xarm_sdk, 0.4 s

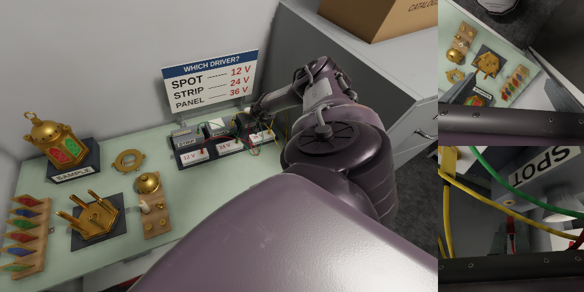R 410 -772 113, 27 -74 -62, 94 34 0, 11. L 471 181 536, 0 0 -100, 0 100 0, 110. Base. Head -50 53. Camera 104 -60 817, 38 -46 -80, -77 -64 0
right.set_servo_cartesian([410.1, -771.5, 112.9, -179.7, 51.7, 110.4])
right.set_gripper_position(84)
left.set_servo_cartesian([471.4, 181.4, 536.1, 179.9, -0.1, -180.0])
left.set_gripper_position(850)
base.move(0.0, 0.0, 0.0)
head.move(-50.1, 53.1)

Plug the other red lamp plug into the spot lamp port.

right.set_servo_cartesian([409.2, -770.3, 106.4, -179.6, 51.5, 110.6])
right.set_gripper_position(0)
left.set_servo_cartesian([470.7, 181.3, 536.5, 180.0, -0.1, -180.0])
base.move(-0.1, 0.0, 0.0)
